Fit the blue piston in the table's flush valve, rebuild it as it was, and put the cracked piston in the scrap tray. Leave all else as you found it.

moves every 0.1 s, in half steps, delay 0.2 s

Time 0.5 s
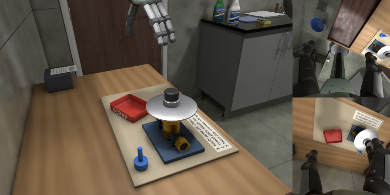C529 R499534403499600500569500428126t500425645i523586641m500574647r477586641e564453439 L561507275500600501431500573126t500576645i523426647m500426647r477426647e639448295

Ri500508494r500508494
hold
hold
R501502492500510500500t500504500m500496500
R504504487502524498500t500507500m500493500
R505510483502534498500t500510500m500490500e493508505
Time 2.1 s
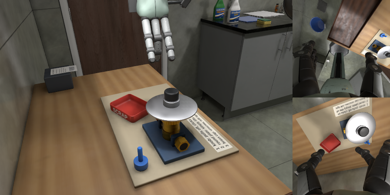C529 R505541390500600500513500401080t500446645i523602629m500544646r477602629e559456437 L561507275500600501431500573126t500576645i523426647m500426647r477426647e639448295

R516522463500536500500t500509500m500496500e495502497
R516522463500536500500t500509500
R514522463500536500500t500508500
R512522465500538500500t500504500
R513520467500538500500t500505500
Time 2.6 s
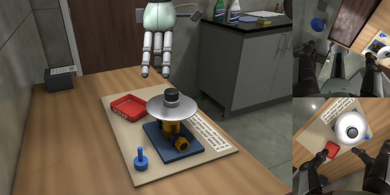C529 R509547380500600501479501402059t500458645i523602629m500534647r477602629e556457434 L562507275500600501431500573126t500576645i523426647m500426647r477426647e639448295

R513518469500536500500t500504499m500494499
R510516474500536500500t500512498i500497502m500482496r500497502
R509514478500536500500t500501500i500500499m500499500r500500499
R507512483500536500500t500499500i500501499m500506501r500501499
R506512485500536500500m500510502
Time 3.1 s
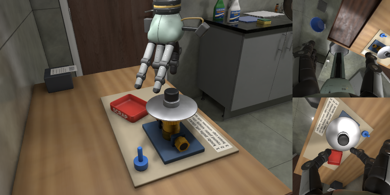C529 R513552373500600501447501415045t500465645i523602630m500528645r477602630e552459430 L561507275500600501431500573126t500576645i523426647m500426647r477426647e639448295

R504510489500536500500t500498500
R501508492500528500500
hold
hold
hold
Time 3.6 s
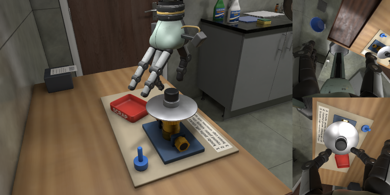C529 R514555370500600500423500436050t500465645i523603629m500533647r477603629e550461430 L561507275500600501431500573126t500576645i523426647m500426647r477426647e639448295

hold
hold
R501502494
R501502492
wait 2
R500504498
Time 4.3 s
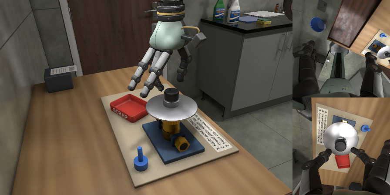C529 R514555369500600500423500436050t500465645i523603629m500533647r477603629e549461429 L561507275500600501431500573126t500576645i523426647m500426647r477426647e639448295

R502514498
R502524498t500501500m500498500
R501528496t500505500m500495500
R501526496
R501520496t500505500m500495500
R499514496t500505500m500495500
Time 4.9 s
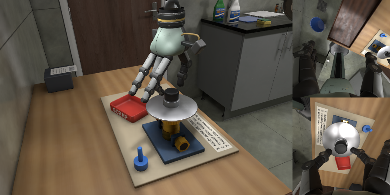C529 R515559370500600500423500437048t500466645i523603629m500531647r477603629e548463429 L561507275500600501431500573126t500576645i523426647m500426647r477426647e639448295

R499508496t500505500m500495500
Rt500505500m500495500
Rt500499500m500495500
Rt500507498i500499501m500489497r500499501
Rt500522492i500495504m500467485r500495504
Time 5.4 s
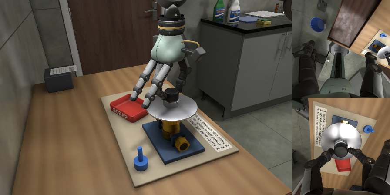C529 R515562370500600500423500436035t500472645i523603629m500525647r477603629e547464429 L562507275500600501431500573126t500576645i523426647m500426647r477426647e639448295

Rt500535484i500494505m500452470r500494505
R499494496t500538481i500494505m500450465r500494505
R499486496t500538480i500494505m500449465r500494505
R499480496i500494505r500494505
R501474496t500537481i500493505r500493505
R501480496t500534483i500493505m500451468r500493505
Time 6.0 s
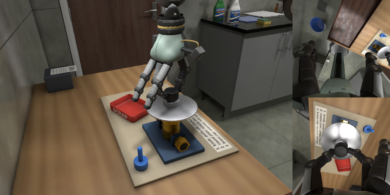C529 R514561370500600500423500436030t500475644i523595635m500523646r477595635e547464429 L561507275500600501431500573126t500576645i523426647m500426647r477426647e639448295

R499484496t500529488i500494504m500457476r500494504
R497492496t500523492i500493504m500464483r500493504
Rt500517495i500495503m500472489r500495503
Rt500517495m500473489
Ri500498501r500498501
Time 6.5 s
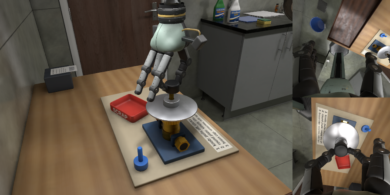C529 R515556370500600500423500436031t500475644i523585642m500523646r477585642e549462430 L561507275500600501431500573126t500576645i523426647m500426647r477426647e639448295

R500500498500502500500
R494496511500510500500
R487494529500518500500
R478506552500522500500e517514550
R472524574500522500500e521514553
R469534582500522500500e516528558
